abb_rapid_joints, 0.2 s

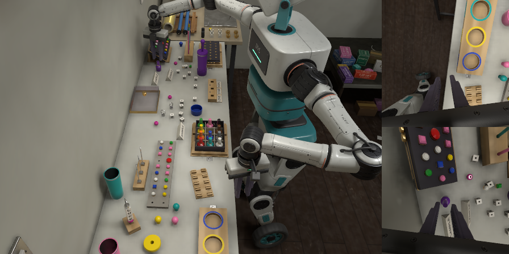R joints 97 61 -118 55 -74 74 -69, 499 -568 88, 0 0 -100, -87 49 0, 30. L joints 116 98 -120 127 -95 89 -57, 299 419 123, 0 0 -100, 100 5 0, 25. Torso joints 386. Base. Camera 578 1018 1029, -12 -72 -69, -99 17 0
T_ROB_R: MoveAbsJ [97.4,61.2,-118.2,55.3,-74.2,74.4,-69.3], vmax, fine, tool0;
T_ROB_R: g_MoveTo 30.1;
T_ROB_L: MoveAbsJ [116.1,98.2,-119.9,127.0,-95.2,89.1,-57.3], vmax, fine, tool0;
T_ROB_L: g_MoveTo 25.0;
Set_torso [385.7];
Set_base [0.0,0.0,0.0];

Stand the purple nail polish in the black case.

T_ROB_R: MoveAbsJ [95.2,60.6,-118.0,54.3,-73.7,72.8,-69.8], vmax, fine, tool0;
